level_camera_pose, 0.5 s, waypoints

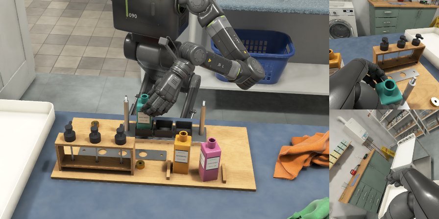R -409 396 1276, 15 18 -97, -98 17 -12, 96, tips 15 -12 123, 21 106 124, 4 106 125, -13 107 122, -28 104 102. L -38 788 1118, -64 76 6, 9 0 100, 49, tips 15 -12 125, 21 -77 126, 4 -76 126, -13 -76 122, -28 -71 109. Base. Camera 933, 2 59 81, 100 -3 0
R398599569515518403402517488096t500500500i500500500m500500500r500500500l500500500 L490697530436576506509500600049t500500500i500500500m500500500r500500500l500500500 B500500500

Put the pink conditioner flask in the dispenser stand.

L501682524436576506510501599077t500512499i500484499m500484499r500484500l501476498 B500500499
